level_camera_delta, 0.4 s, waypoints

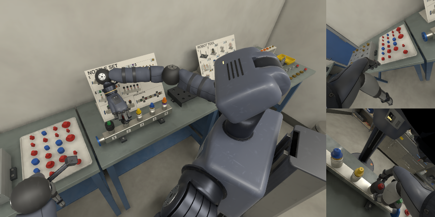R -188 637 582, 1 100 0, 62 0 -78, 36, tips 15 20 125, 24 71 126, 6 71 126, -10 40 66, -21 39 60. L -360 593 207, 0 100 0, 83 0 -56, 96, tips 15 12 123, 21 -106 124, 4 -106 125, -13 -107 122, -28 -104 102. Base. Camera 761, 1 70 71, 100 -1 0

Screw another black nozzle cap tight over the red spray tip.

R500500500500526501483t502522494i499489497m500490496r500500497l500500497 L500500500 B500500500
